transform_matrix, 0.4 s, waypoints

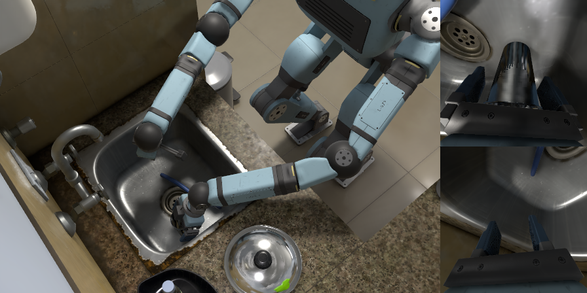R 781 -66 886, -11 -39 -92, 76 57 -33, 51. L 832 145 748, 39 -16 -91, 39 92 0, 94. Camera 1014 677 2151, -27 -42 -87, -79 61 -5
right matrix: -0.645 0.756 -0.110 0.781 0.729 0.566 -0.385 -0.066 -0.229 -0.329 -0.916 0.886; gripper: 0.051
left matrix: -0.836 0.387 0.388 0.832 0.352 0.922 -0.161 0.145 -0.420 0.002 -0.907 0.748; gripper: 0.094

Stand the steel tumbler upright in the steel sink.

left matrix: -0.836 0.387 0.388 0.830 0.352 0.922 -0.161 0.146 -0.420 0.002 -0.907 0.761
